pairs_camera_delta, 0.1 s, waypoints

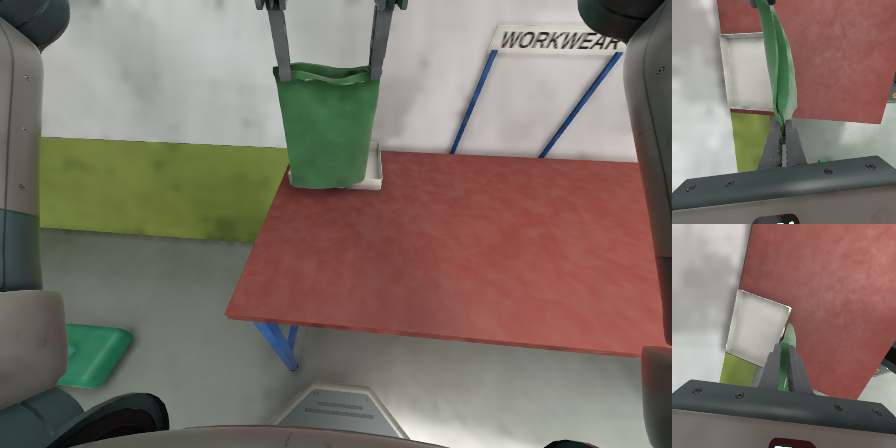R 86 -344 502, -1 53 85, 9 85 -52, 12. L -110 -331 490, -2 53 85, 8 85 -53, 7. Base. Head 5 47. Camera 520, 0 -68 -73

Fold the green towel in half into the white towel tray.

R: position x=+0 y=-17 z=+11 rotation rx=+2.6 ry=+6.4 rz=+7.0 grip=-6 | L: position x=+2 y=-41 z=+32 rotation rx=+2.9 ry=+6.5 rz=+6.7 grip=-2 | base forward=+0 left=+0 turn_left=+0.0 | head pan=-0.6 tilt=-0.1
